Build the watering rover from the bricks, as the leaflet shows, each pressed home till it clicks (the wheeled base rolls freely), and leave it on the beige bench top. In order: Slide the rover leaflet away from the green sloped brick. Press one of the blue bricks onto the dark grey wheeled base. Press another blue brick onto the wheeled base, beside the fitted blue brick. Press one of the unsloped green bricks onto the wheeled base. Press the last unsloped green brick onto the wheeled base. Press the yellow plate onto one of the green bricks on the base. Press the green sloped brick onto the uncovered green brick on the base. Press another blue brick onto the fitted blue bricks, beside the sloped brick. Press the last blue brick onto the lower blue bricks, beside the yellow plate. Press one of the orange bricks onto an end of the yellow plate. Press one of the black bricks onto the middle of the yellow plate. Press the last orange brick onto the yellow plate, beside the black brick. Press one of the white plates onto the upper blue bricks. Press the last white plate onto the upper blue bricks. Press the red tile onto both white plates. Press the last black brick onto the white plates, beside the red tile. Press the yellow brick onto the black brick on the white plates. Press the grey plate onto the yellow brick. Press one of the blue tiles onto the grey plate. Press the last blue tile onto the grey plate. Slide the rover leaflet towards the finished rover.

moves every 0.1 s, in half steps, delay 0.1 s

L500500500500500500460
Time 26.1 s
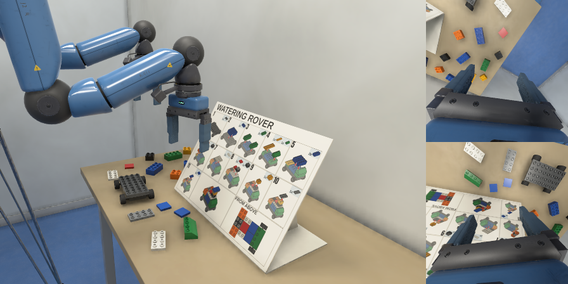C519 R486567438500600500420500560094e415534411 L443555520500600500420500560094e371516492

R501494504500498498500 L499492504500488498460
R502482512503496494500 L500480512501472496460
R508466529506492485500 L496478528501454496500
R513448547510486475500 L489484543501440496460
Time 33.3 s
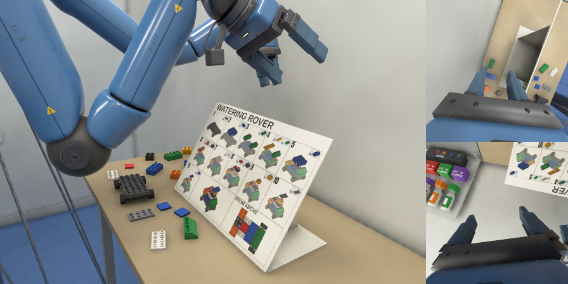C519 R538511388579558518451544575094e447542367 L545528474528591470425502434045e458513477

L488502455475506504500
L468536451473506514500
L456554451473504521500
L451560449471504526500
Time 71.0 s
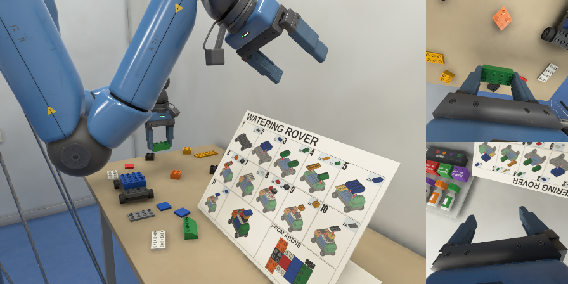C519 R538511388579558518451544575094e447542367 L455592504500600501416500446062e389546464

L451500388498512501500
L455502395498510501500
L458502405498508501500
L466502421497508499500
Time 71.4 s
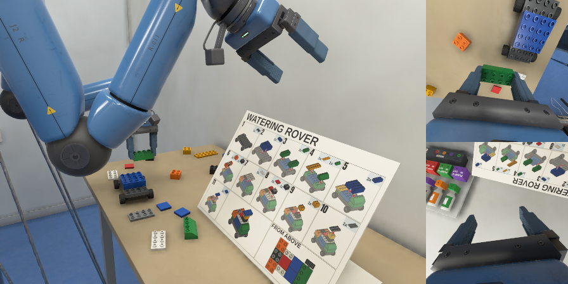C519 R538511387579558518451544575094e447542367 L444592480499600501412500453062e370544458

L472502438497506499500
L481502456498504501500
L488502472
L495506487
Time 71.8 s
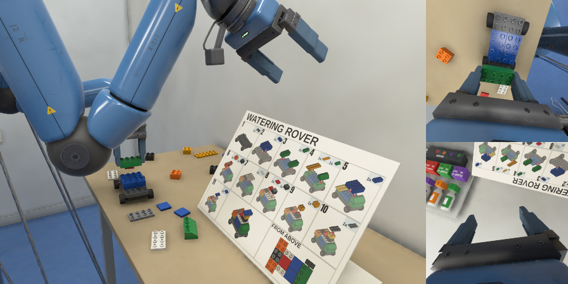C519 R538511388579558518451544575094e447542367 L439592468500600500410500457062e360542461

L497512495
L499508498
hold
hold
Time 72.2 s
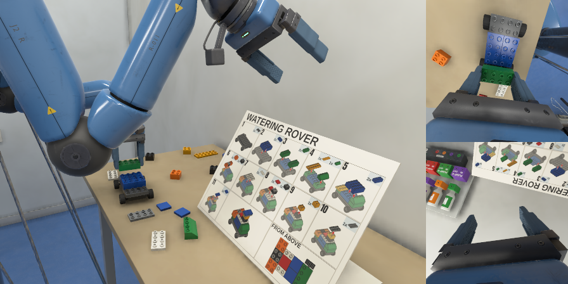C519 R538511388579558518451544575094e447542367 L439594467500600500410499457062e359541462

hold
L498506505502502499500
L497514508
L498522505502502499500
L498526501
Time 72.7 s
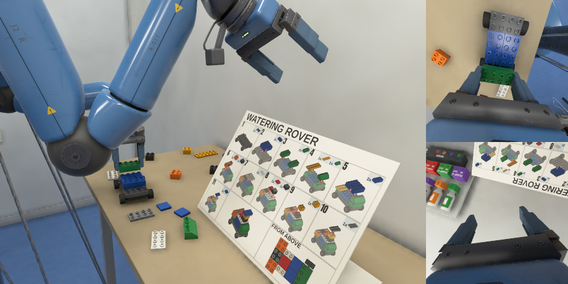C519 R538511388579558518451544575094e447542367 L438596468500600501409500458062e359541461

L499522498
L501516497
L502510499
L500508500
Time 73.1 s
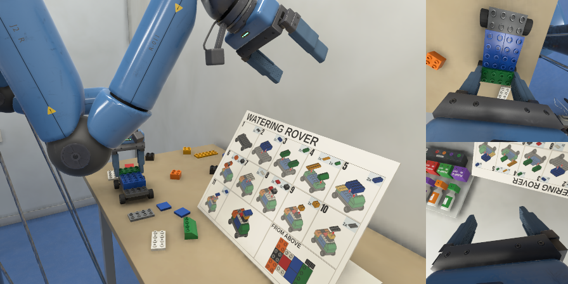C519 R538511388579558518451544575094e447542367 L438601467500600501409500458062e358541462

L500504500
hold
hold
hold
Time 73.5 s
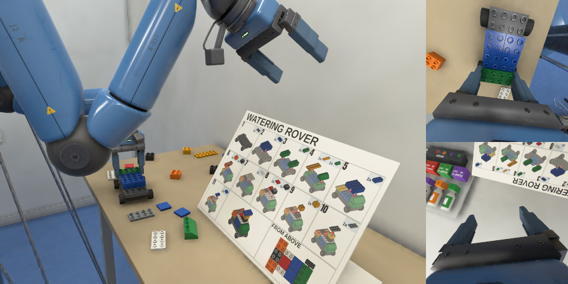C519 R538511387579558518451544575094e447542367 L438601467500600501409501458062e359541462

L500508500
L500514500
L500520500
L499524503
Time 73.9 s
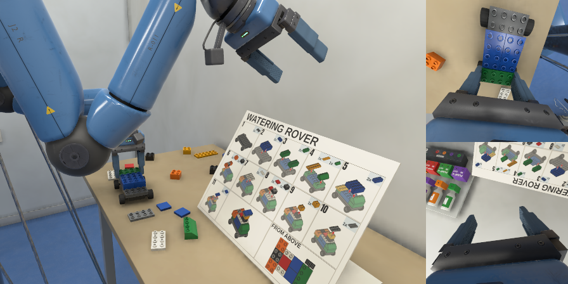C519 R538511387579558518451544575094e447542367 L438602467500600501409501458062e359541462

L499522503
L499524503500500500500
hold
L499524503
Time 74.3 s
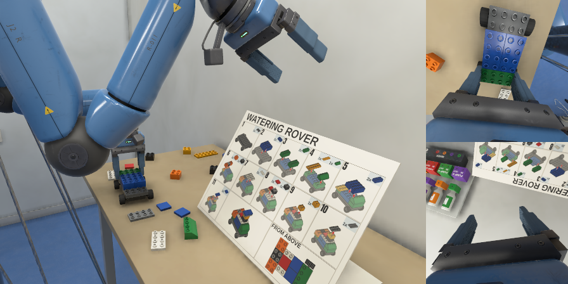C519 R538511387580558518451544575094e447542367 L439602467501600501409501458063e359541462

hold
hold
hold
L497512504
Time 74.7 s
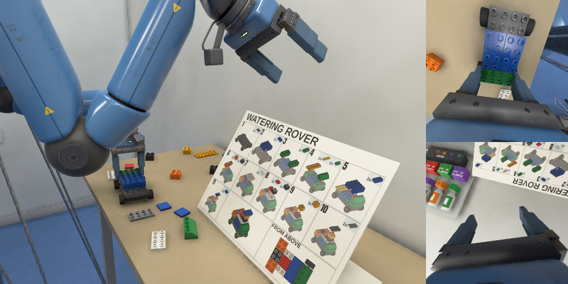C519 R538511387579558518451544575094e447542367 L439602467500600500409501458062e359541462

L497502504500500500510
L499500503
hold
hold
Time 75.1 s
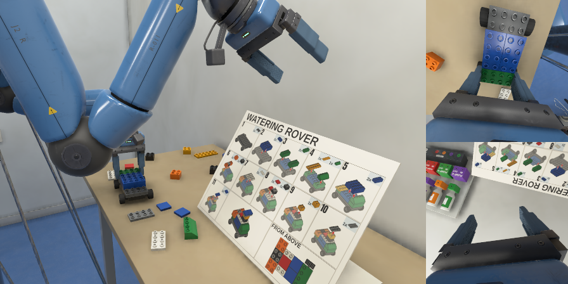C519 R538511388579558518451544575094e447542367 L438602467500600500409500458062e358541461

hold
hold
L500496500
L501482502
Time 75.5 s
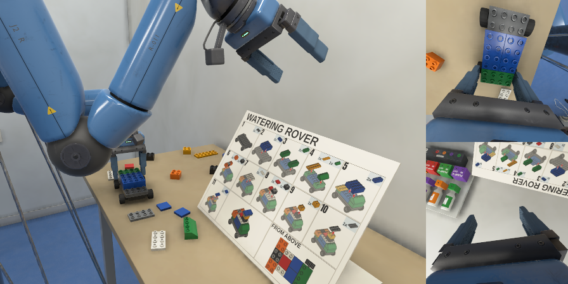C519 R538511388579558518451544575094e447542367 L438602467500600500409501458072e358541461

L504464503500504500507
L521438510500516500500
L544418520502530499500
L580418533503546494500
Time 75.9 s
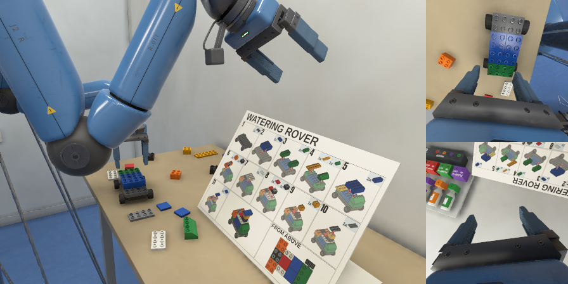C519 R538511388579558518451544575094e447542367 L442592469501600501406501467072e361542461

L608432543503558489500
L604452545505558488500
L585472537507548492500
L553486524504534495500
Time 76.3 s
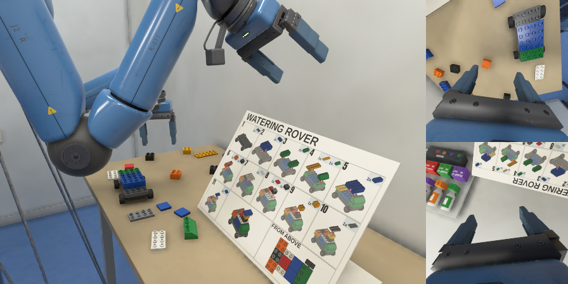C519 R538511388579558518451544575094e447542367 L463578478509600502401509507079e381546462

L528496515502520499500
L510500506502508499500
L503498501502502499500
hold
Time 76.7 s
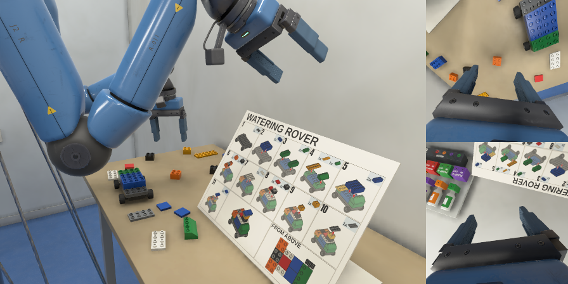C519 R538511388579558518451544575094e447542367 L469577481510599502403509520079e390546464

hold
B500500499
B500500490
B501501473
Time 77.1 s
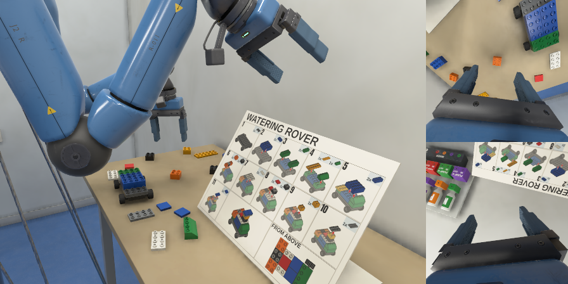C519 R538511387579558518451544576094e447542367 L469577481510599503403509521079e390546464

L499500498 B502501456
B502501445
B502501441
B502502444
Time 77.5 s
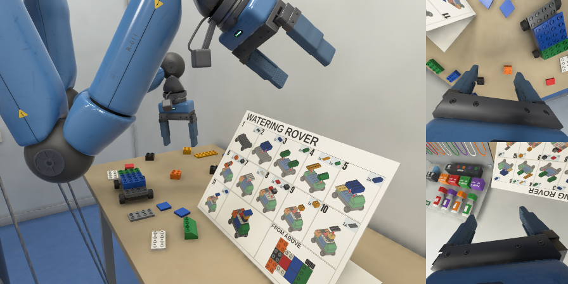C519 R534511366581558506462544582094e442542360 L479577469510599501407509534079e397546463

B501502453
B501501467
B500500485
hold
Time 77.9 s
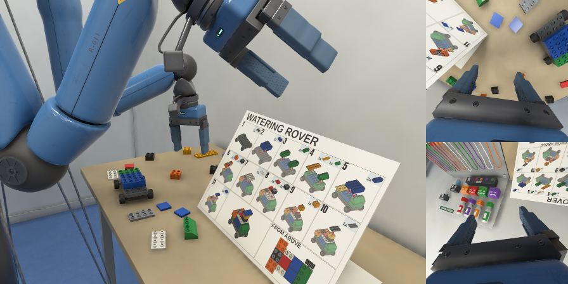C519 R528511348581558496473544586094e435542353 L487577457510599500412509546079e406546462

hold
hold
hold
hold
R500508500e500508500 L500508500e500508500
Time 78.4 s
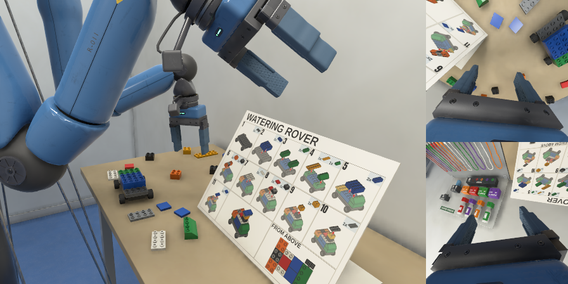C519 R528511348581558496473544586094e435542353 L487577457510599500412509546079e406546462

R500522500e500522500 L500522500e500522500
R500536500e500536500 L500536500e500536500
R500546500e494544500 L500546500e497542500
R500552500e490544501 L500550500e497542500
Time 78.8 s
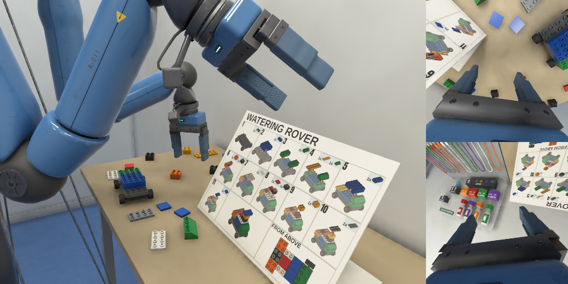C519 R528517348581558496473544586094e435547353 L487584457510599500412509546079e406551462

R500546500e493542501 L500546500e497540500
R499538499e500538500 L500538500e500540500
R499536501e503538500 L500536500e500540500
R499538501e503540500 L500538500e500540500
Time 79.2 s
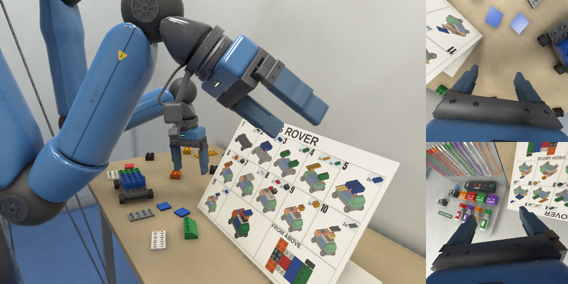C519 R528527348581558496473544586094e433556353 L487594457510599500412509546079e405560462

R500534500e506540500 L500534500e503540500
R500522500e513532499 L500522500e506536500
R500508500
hold
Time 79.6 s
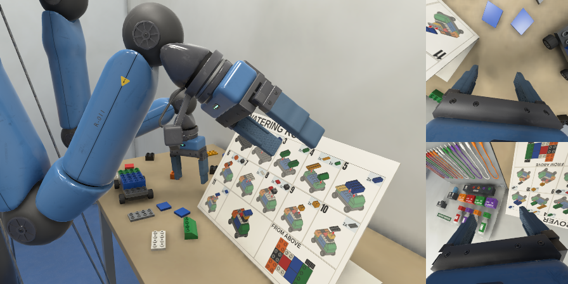C519 R528534348581558496473544586094e435565353 L487600457510599500412509546079e406569462

hold
hold
hold
L515490508502502496500
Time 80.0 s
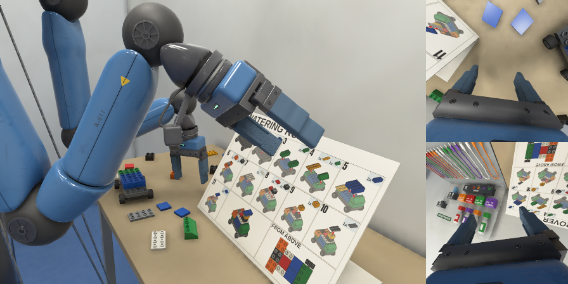C519 R528533348581558496473544586094e435565353 L487600457510599500412509546079e406569462

L533482518500506492500
L544486535502510493500
L553492551504514499500
L563498562506520503500
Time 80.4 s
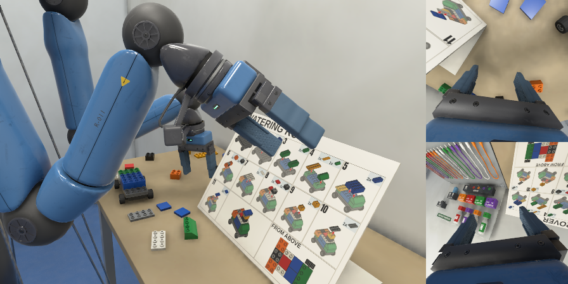C519 R528533348581558496473544586094e435565353 L494597463514599500415512551079e410569462

L573502566505526506500
L579502558504528510500
L583500545502526511500
L584500531501526513500
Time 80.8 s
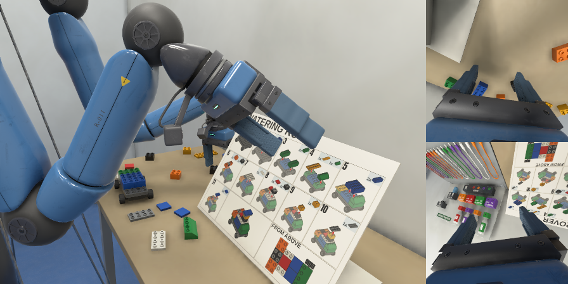C519 R528533349581558496473544586094e435565353 L511597476508600501426506567079e428566465

L583500516500528514500
L592500502501526510500
L602498492501526504500
L595498485500524500500
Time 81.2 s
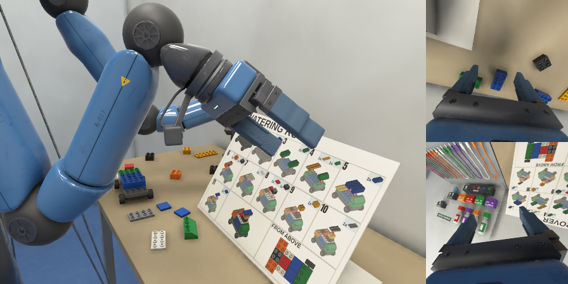C519 R528533349581558496473544586094e435565353 L531598479499600500441499581079e451557468

L581498482500520497500
L563500482500514497500
L546500485500510497500
L527504488499506499500
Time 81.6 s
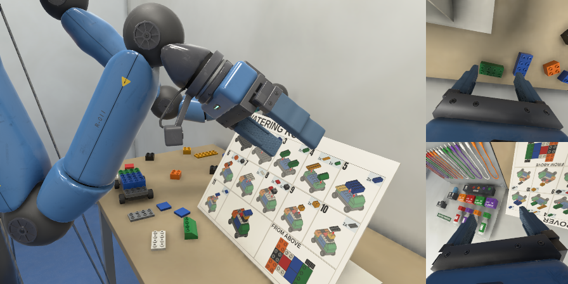C519 R529533348581558496473544586094e435565353 L548598475499600500453500588079e468544468

L513508493
L503514497501502499500
L500514500
L500508500
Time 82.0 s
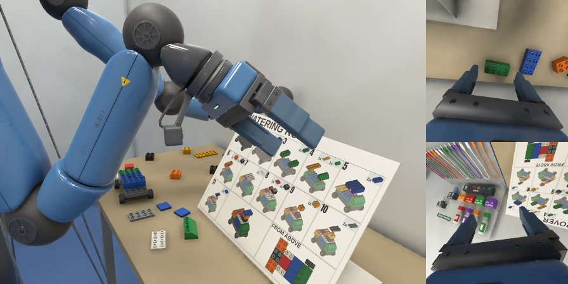C519 R528533348581558496473544586094e435565353 L551600474500600500455500590079e471541467

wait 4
L499500501
hold
hold
hold
L501526501
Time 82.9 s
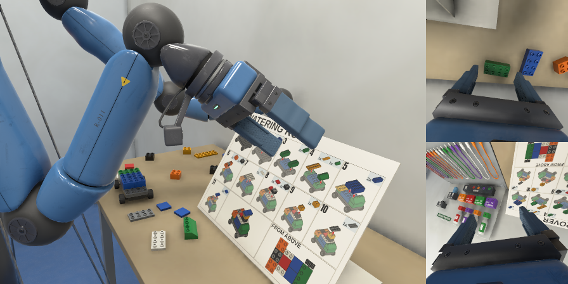C519 R528533348581558496473544586094e435565353 L551601474500600500455500589079e471541467

L503550503499500501500
L503544503
L501526501499502499500
L500512500
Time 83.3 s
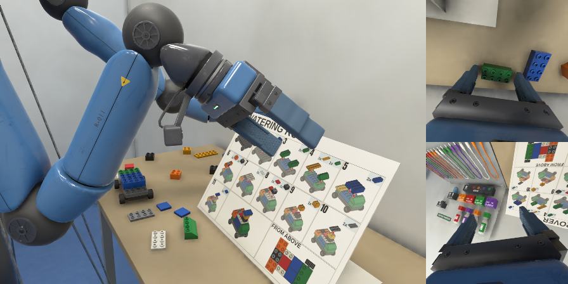C519 R528533348581558496473544586094e435565353 L551608475499600500455500589079e472539468

hold
hold
L499500499500500500460
L500500500500500500460
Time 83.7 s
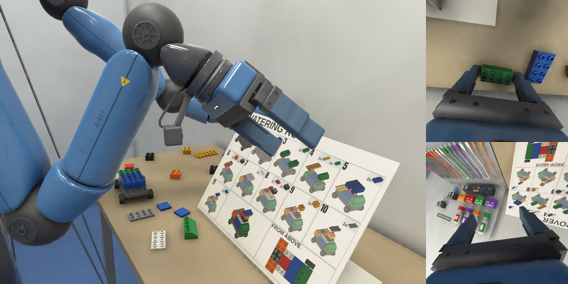C519 R528533348581558496473544586094e435565353 L551610475500600499456500590079e472539468

L500500500500500500460
hold
L499498499500500500460
L500498500500500500490
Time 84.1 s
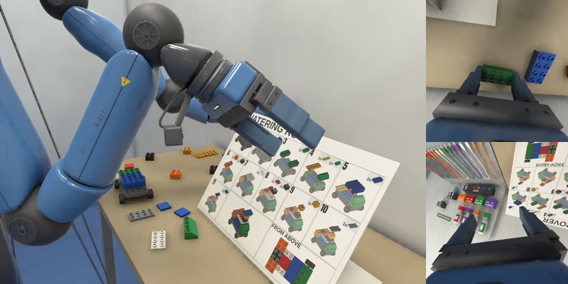C519 R528533348581558496473544586094e435565353 L551610475500600499456500590062e472540468

L500500500500500500490
L500500500500500500490
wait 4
L499494501
L500488503
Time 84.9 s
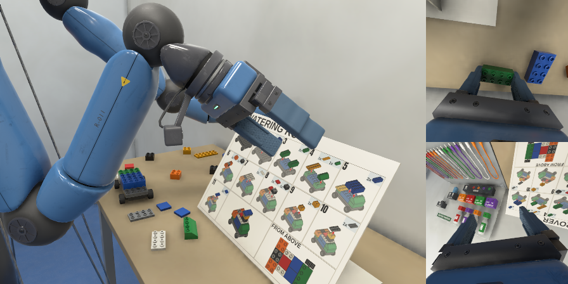C519 R528533348581558496473544586094e435565353 L551610475500600499456500590062e472539468

L501488501501500499500
L501488501
hold
hold
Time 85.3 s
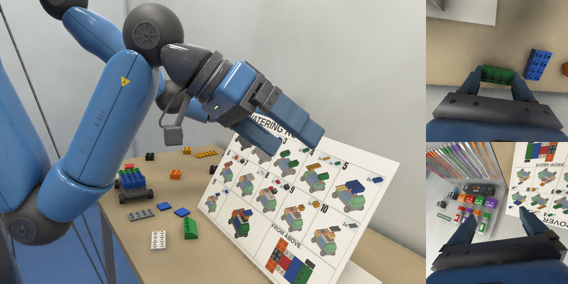C519 R528533348581558496473544586094e435565353 L551607475500600500456500590062e472540468

hold
R500496500 L500496500
R500484500e500484500 L500484500e500484500
R499466499e497466500 L499468499e501466499
R497454500e500456500 L499454499e500456500
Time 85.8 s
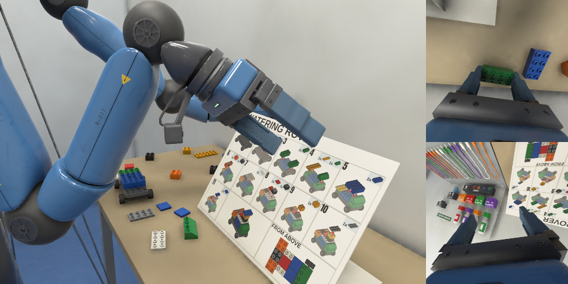C519 R529532348581558496473544586094e436564353 L551606475500600500456500590062e472539468

R497448500e508454500 L497446500e500458500
R500448500e510456499 L499448501e500460500
R500454500e506458500 L500456500e500458500
R500462500e497460500 L500460500e501458499
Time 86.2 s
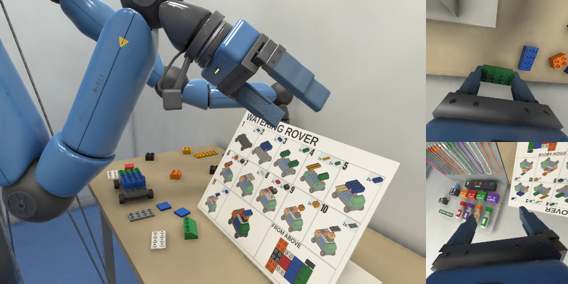C519 R528521348581558496473544586094e437554353 L551595475500600500456500590062e472530468

R500460500e497460500 L500458500e501458499
R500464500e494460500 L500462500e503458500
R499476501e487468501 L500476500e503460500
hold
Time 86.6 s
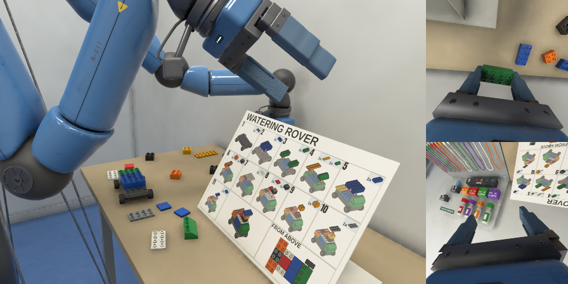C519 R529512348581558496473544586094e437544353 L551586475500600500456500590062e472520468

R500498500
hold
hold
hold
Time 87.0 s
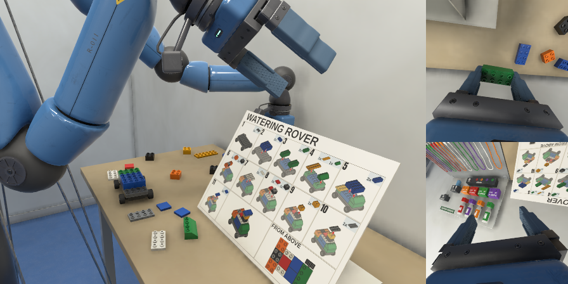C519 R528511348581558496473544586094e435543353 L551585475500600500456500590062e472518468

L487496501500504500500
L470496503500510500500
L445500505500522500500
L422500507500532500500
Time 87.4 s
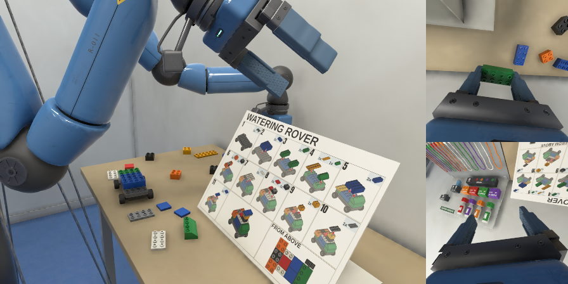C519 R529511348581558496473544586094e435543353 L548585475501600500459500591062e469521468

L398500505501542501500
L380500500500548503500
L370500495500552503500
L370500490501552501500
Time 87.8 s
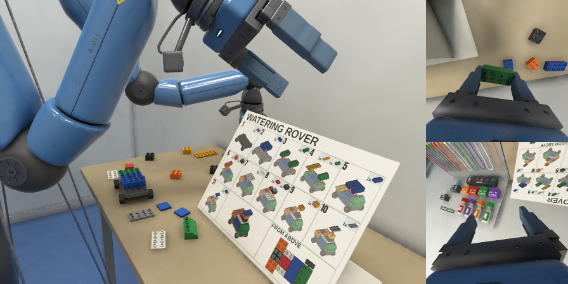C519 R529511349581558496473544586094e435543353 L527585476501600500489500599062e448536467

L372500480501552501500
L375500472500554503500
L378500466499554501500
L380502459500552500500
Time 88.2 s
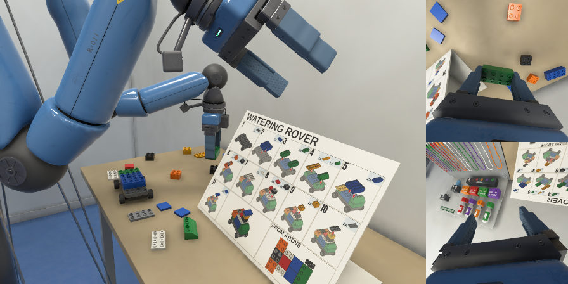C519 R528511348581558496473544586094e435543353 L499585472501600501529499596062e421545464

L380502451501552501500
L382500444500552503500
L389500440500552503500
L397502437499550501500
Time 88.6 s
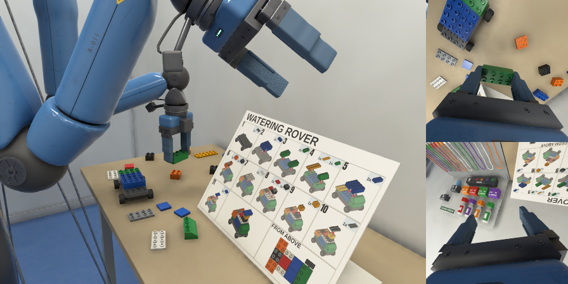C519 R528511348581558496473544586094e435543353 L472585461501600501564499577062e395546462

L414508440499544501500
L431516447499536501500
R500500500 L448530459499526501500
L464540470499518501500
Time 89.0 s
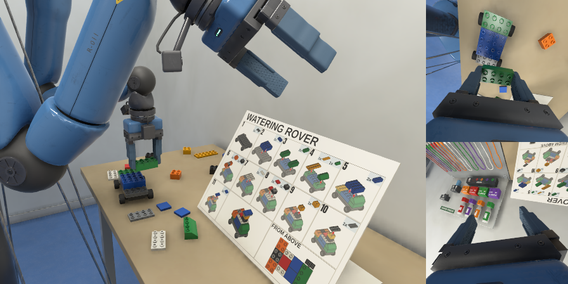C519 R528511348581558496473544586094e435543353 L453586449500600501586499551062e377542470

L481536482499512501500
L493522493
L497510497
hold
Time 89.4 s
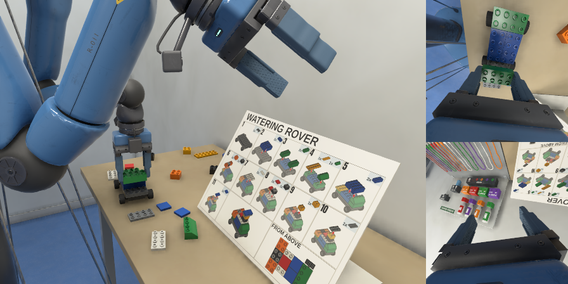C519 R528511348581558496473544586094e435543353 L448593444500600500591500542062e374540475

L500500500
hold
hold
L504506504500502500500
L505514509
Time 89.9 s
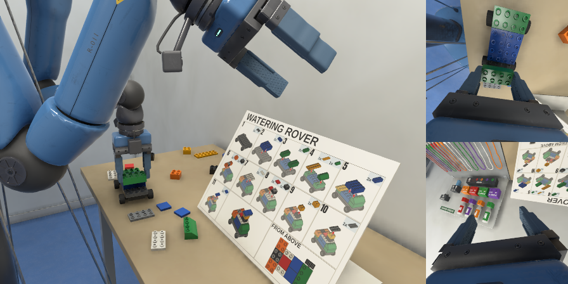C519 R528511348581558496473544586094e435543353 L448594444500600500591500542062e374540475

L503522506
L500526503
L500520503
L500514503
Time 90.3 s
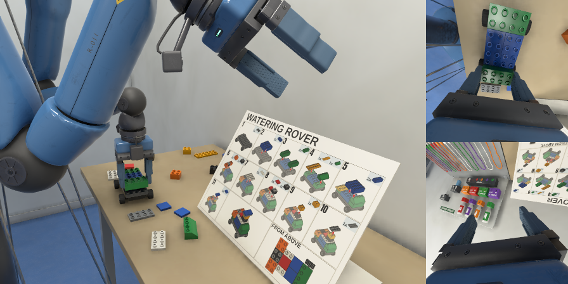C519 R528511348581558496473544586094e435543353 L448599446500600500591500542062e374540474

L499512501
L499508501
L500504500
hold
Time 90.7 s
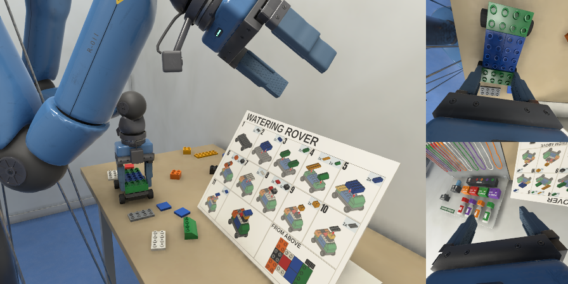C519 R528511348581558496473544586094e435543353 L448601446500600500591500542062e374540474

hold
hold
L500508500
L500512500
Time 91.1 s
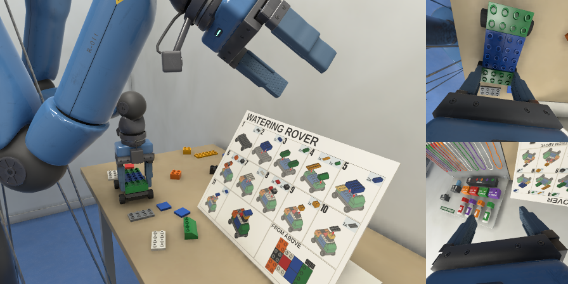C519 R528511348581558496473544586094e435543353 L448601446500600500591500542062e374540474

L499518501
L499522501
L499522501
L497524503
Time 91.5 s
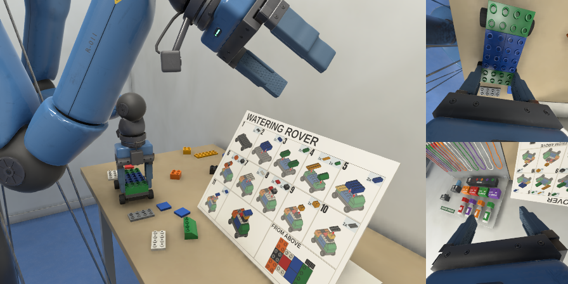C519 R528511348581558496473544586094e435542353 L448602445500600500591500542062e374540474

hold
hold
hold
hold
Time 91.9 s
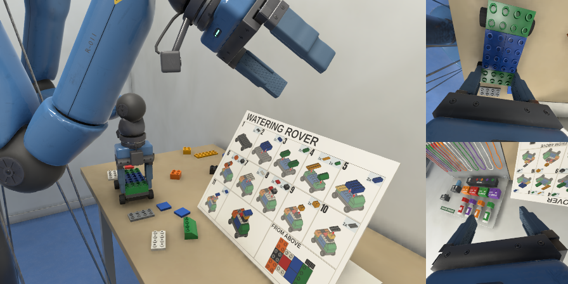C519 R528511348581558496473544586094e435543353 L448602445501600500591500542062e374540474

hold
L498510504
L498500504501500501510
L499498501
